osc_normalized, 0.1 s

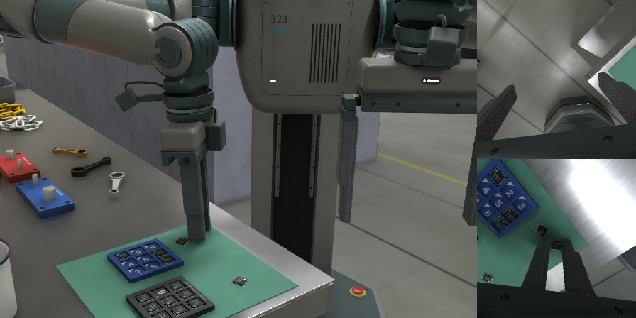R 601 -173 13, 1 6 -100, -99 14 0, 19. L 744 81 117, 0 0 -100, 0 -100 0, 128. Camera 1302 -79 377, -94 -5 -34, -6 100 0

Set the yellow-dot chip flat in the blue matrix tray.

[0.003, 0.004, -0.002, 0.001, -0.011, 0.000, 0.75, 0.000, 0.000, 0.000, 0.000, 0.000, 0.000, -1.00]
